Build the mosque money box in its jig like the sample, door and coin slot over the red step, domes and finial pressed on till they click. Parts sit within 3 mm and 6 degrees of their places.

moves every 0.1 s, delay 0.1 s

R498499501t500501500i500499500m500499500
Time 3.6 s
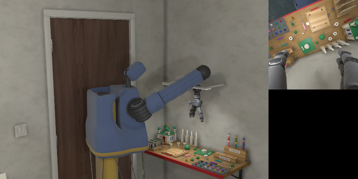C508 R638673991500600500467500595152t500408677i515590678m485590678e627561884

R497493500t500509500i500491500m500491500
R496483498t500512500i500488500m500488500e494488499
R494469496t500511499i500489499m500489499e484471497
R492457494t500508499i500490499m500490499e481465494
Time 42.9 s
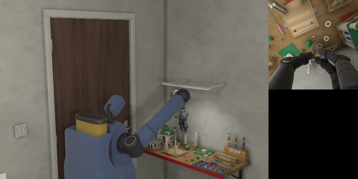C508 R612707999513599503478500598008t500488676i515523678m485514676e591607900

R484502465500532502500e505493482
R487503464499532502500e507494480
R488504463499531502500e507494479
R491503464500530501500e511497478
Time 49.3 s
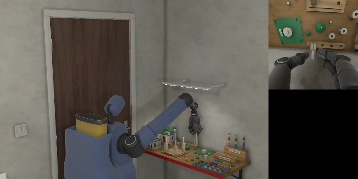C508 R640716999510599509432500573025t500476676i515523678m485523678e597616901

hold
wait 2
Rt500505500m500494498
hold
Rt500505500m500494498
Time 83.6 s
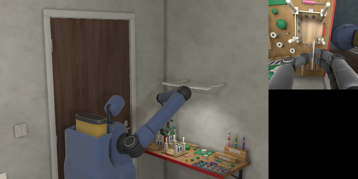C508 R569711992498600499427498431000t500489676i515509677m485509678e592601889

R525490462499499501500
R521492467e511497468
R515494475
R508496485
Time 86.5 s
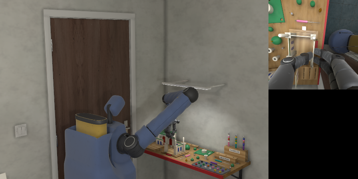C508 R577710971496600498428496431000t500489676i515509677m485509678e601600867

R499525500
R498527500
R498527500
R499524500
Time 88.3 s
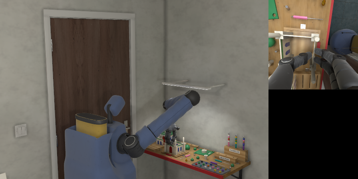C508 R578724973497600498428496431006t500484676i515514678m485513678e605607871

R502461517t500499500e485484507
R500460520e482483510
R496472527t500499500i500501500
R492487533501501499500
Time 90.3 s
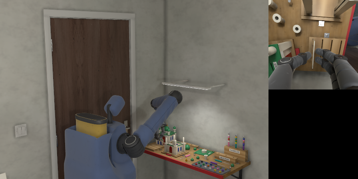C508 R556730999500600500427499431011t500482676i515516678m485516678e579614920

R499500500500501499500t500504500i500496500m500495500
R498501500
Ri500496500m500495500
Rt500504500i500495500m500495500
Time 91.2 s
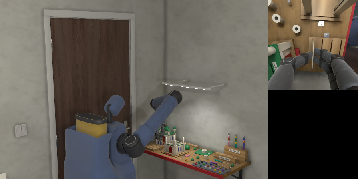C508 R556731999500600500427500432000t500487677i515510678m485510679e579615921

R499493500t500514494i500491496m500489495
R498486500t500513494i500491496
R498482500i500490496
R499482500
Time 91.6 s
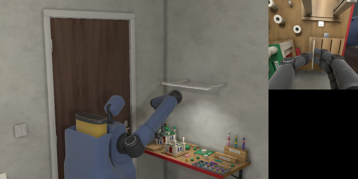C508 R556728999500600500427500432000t500489676i515509678m485509678e579613920

R499486500
R499492500
hold
hold
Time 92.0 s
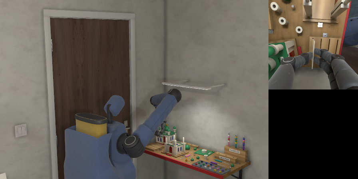C508 R556723999500600500427500432000t500489676i515509678m485509678e577611919

hold
R500496497500497500500
R502492494500491500500e499493495
R506490488499483501500e499488490
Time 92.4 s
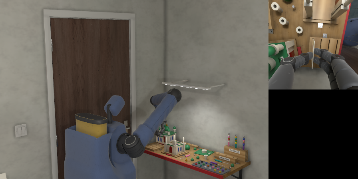C508 R556722999500600500429500429000t500489676i515509678m485509678e577610918

R509489484499476501500e499485487
R511489480499471500500
R512487478498468500500
R513488477498466500500
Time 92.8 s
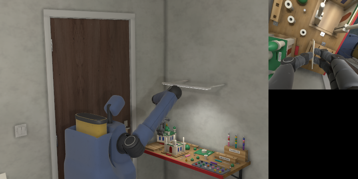C508 R561718999500600498459499409000t500489676i515509678m485509678e577603912

R513487478498466500500
R512487477498466499500
R513487477498466499500e490478482
R513487476498466499500e492480481
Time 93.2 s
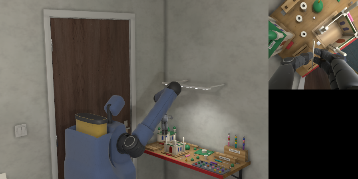C508 R567713999502600496509496400000t500489676i515509678m485509678e575594904

R512487477499467499500e503489480
R512488478499468499500e508494480
R511490480499471499500e512499483
R507492486499478499500e509500488
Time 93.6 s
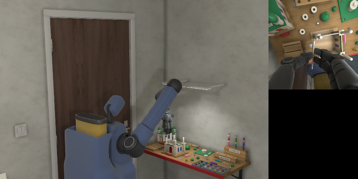C508 R573708998506600497553494416000t500489676i515509678m485509678e575587894

R504494490499485499500e504499493
R501496495499492499500
hold
hold
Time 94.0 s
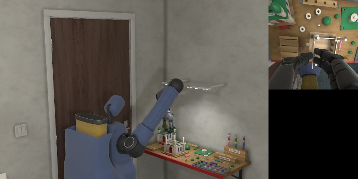C508 R575707994507600497569493428000t500489676i515509678m485509678e577586889

hold
R500499499
R501499498499500501500
R502500497499500502500
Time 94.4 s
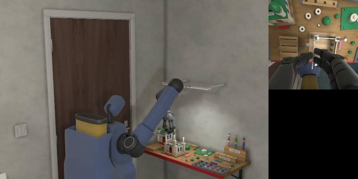C508 R575707994507600497568493427000t500489676i515509678m485509678e577586889

R503501496
R504500495
R503500495
R502500496
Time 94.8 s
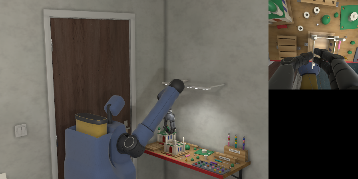C508 R577707992506600496569493428000t500489676i515509678m485509678e578587888

R501500497
hold
R499500499
R499502500
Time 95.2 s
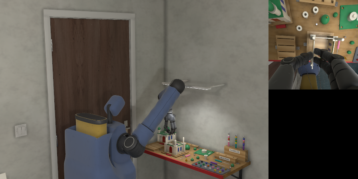C508 R578708991506600496569493428000t500489676i515509678m485509678e579587887

R499503500
R499504500
R498503500
R498501500
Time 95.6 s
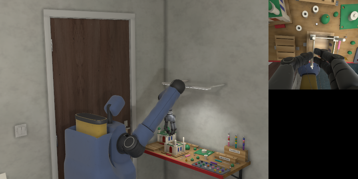C508 R578710991505600496569493428000t500489676i515509678m485509678e580588888

hold
R499499500
hold
R499500500
R498507500
R498516500
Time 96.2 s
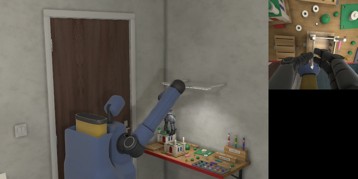C508 R578710991506600496569493428000t500489676i515509678m485509678e580588888

R498523500
R498527500e517520508
R498526500e522526507
R498524500501500499500e519524507
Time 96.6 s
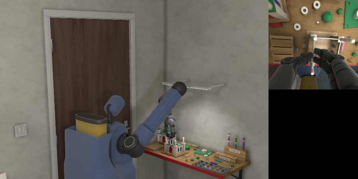C508 R578720991506600496569493428000t500489676i515509678m485509678e584593890

R498518500
R498511500
hold
hold
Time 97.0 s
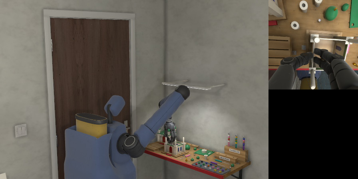C508 R578728991506600497569493427000t500489676i515509678m485509678e590600892

R499499500
hold
Rt500510496i500492497m500492497
R498498500t500503499i500497499m500497499
R498497500t500499500i500501500m500501500
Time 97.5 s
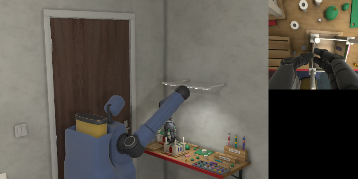C508 R578729991506600497569493427000t500489676i515509678m485509678e590600892

R499497500t500498500i500502500m500502500
R499495500t500497500i500503500m500503500
R501491500500499500500t500496500i500504500m500504500
R503485500t500488500i500512500m500513500
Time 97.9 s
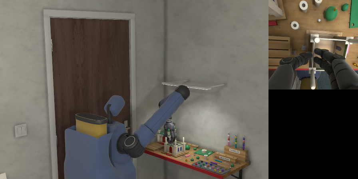C508 R578727991506600497569493428004t500486676i515512678m485512678e590600892

R510477500500498501500t500480500i500520500m500520500
R517470501500496501500t500475500i500526500m500526500
R523464501500495501500t500477500i500524500m500524500
R526462502501494501500e498492490
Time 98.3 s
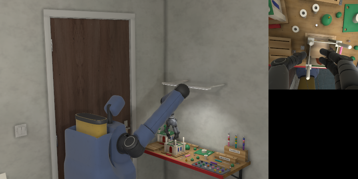C508 R585715991505600497573495431056t500460677i515538678m485538678e588595887

R531468501501491501500t500493500e507501490
R535481499501488502500
R537500497500485503500e515512495
R537512496500483503500e522522496
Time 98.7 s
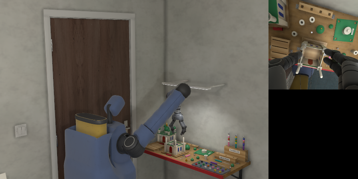C508 R597707991502600499581498442070t500453677i515545678m485545678e590595883

R537518494501488502500e523524496
R538519492501495500500e518519497
R540520490
R543523490e522526498
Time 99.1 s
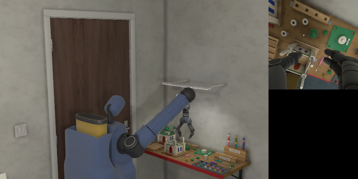C508 R614714989500600500589500454070t500453677i515545678m485545678e598602881

R547527489e525533498
R549528488e522531499
R549527488
R547525489500500499500
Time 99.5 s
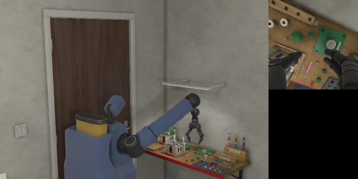C508 R638728983499600500589501454070t500453677i515545678m485545678e608615879

R539522490
R530517492
R518513495
R508510498e508515502
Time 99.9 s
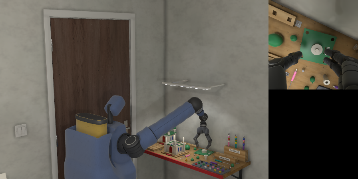C508 R651736980499600500589500454070t500453677i515545678m485545678e611621879

R502505500
hold
R499498500
hold
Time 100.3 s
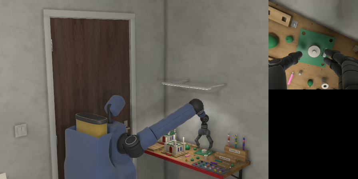C508 R653738980500600500589500454070t500453677i515545678m485545678e613624879

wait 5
R499500500t500505500i500495500m500495500
R499502501
R499506502t500505500i500495500m500495500
R499509502t500505500i500495500m500495500
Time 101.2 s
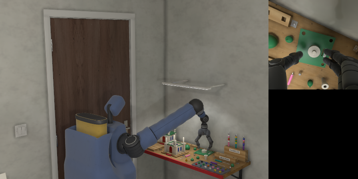C508 R653739980500600500589500454062t500457677i515542678m485542678e613625880

R500510501t500505500i500495500m500495500
R500510501t500505500i500495500m500495500
R499508500t500505500i500495500m500495500
R498505500t500505500i500495500m500495500
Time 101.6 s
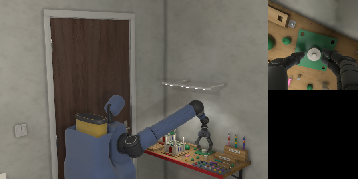C508 R653744981500600500589500454053t500462677i515537678m485537678e614627881

Rt500505500i500495500m500495500
Rt500505500i500495500m500495500
Rt500505500i500495500m500495500
Rt500505500i500495500m500495500
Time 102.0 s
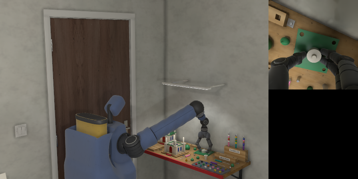C508 R653745981500600500589500454041t500468677i515531678m485531678e615628881

Rt500503499i500498499m500498499
R499498500t500508497i500494498m500494498
R499496500t500513496i500490497m500490497
R499493500t500515495i500489497m500489497
R499489500i500488497m500488497
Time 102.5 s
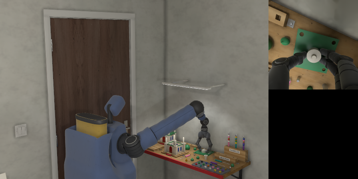C508 R653745981500600500589500454037t500470676i515530678m485530678e615628881

R498487500
R498488500
R498490500
R499494500
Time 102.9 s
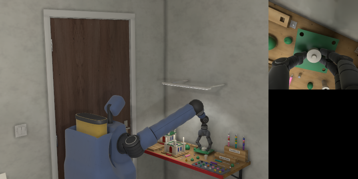C508 R653741981500600500589500454036t500470676i515529678m485529678e614625880

hold
hold
R496492500500502500500
R493485500500506500500
